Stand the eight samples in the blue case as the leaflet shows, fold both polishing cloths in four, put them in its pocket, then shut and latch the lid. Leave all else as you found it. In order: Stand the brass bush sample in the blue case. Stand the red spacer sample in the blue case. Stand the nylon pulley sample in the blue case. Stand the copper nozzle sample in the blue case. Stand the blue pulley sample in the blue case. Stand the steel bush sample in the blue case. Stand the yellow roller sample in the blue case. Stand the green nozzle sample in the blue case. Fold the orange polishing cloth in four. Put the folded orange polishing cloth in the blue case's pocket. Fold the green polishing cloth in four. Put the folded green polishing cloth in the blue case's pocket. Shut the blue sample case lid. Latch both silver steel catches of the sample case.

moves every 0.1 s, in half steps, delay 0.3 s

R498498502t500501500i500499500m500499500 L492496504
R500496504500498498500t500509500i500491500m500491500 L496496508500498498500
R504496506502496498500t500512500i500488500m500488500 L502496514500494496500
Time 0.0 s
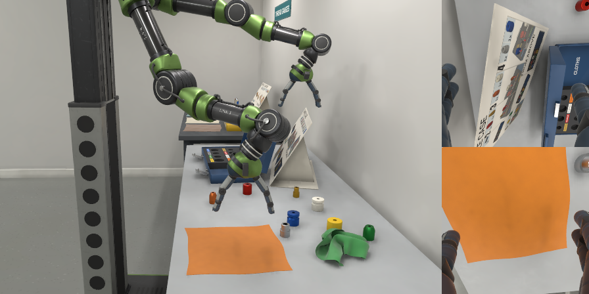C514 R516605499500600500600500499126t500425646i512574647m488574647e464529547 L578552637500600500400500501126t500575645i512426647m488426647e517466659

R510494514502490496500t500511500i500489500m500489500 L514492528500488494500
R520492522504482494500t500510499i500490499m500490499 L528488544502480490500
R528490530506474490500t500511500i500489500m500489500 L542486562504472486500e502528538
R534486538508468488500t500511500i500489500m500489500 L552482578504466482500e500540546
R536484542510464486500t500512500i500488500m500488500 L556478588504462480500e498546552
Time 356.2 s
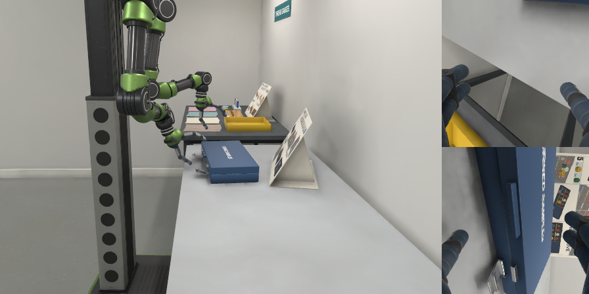C514 R472613681584552511552415507111t500435645i512564647m488564646e423546593 L494595773555583507419556480109t500564645i512437647m488437647e410548719

R496496476 L526504434502504500500
R498496476500500506500 L522504432
R498496474500500506500 L518504432502504500500
R500498474500500508500 L512504430502504498500
R500498474498500506500 L504502430502504498500
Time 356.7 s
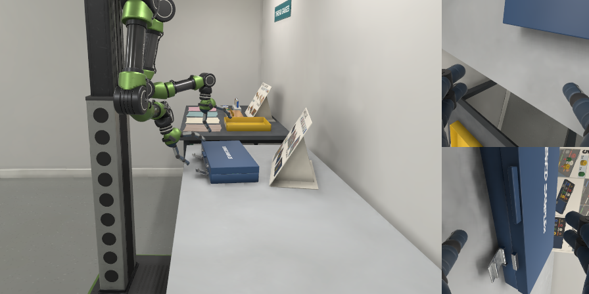C514 R471611676582556511555417508112t500435645i512564647m488564646e422544589 L499596760555583508419556483111t500565645i512436647m488436647e405547723

R502498474498500506500 L496502430
R502500474498500506500 L492502430500504498500
R504500474500500506500 L486504430500504498500
R504500476500500506500 L484502430502504498500
R504500474500500506500 L482502430
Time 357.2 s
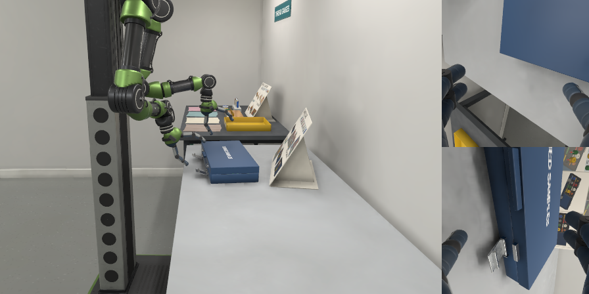C514 R471611670579560510560420508112t500435645i512564647m488564646e418542585 L500597744556582508419556486111t500565645i512436647m488436647e399546728

R504500474 L482502432502504498500
R504502474498500504500 L480504432
R504502476498500506500 L476504434500504498500
R506502476498502506500 L470506438500504496500
R506502476500500506500 L462510444502502494500
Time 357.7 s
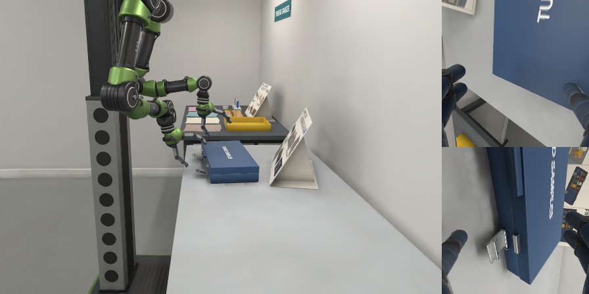C514 R472612666577563510562422508112t500435645i512564647m488564646e414540582 L497597732557582508419558488111t500565645i512436647m488436647e393544736

R506502476500500506500 L450514452502502494500
R506502476500500506500 L442516462500502492500
R508504476498500506500 L436518474500502492500
R510504476498500506500 L434520482500500490500
R510506478 L432520486500500490500
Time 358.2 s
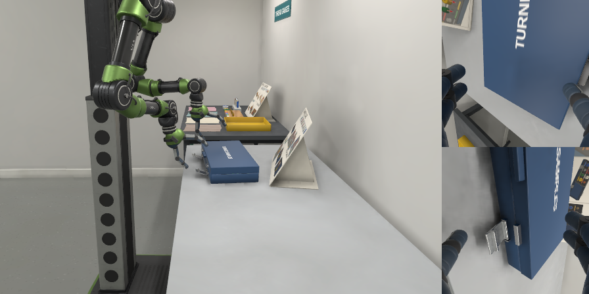C514 R473612661574566510566425509112t500435645i512564647m488564646e407539582 L489599721560580509421561490111t500565645i512436647m488436647e389541748

R512508478500502504500 L432522488500500490500
R514510480 L434526490500502490500
R516512482500500504500 L440534492500502490500
R516512486 L454546494500500492500
R516514488 L470556496500500492500
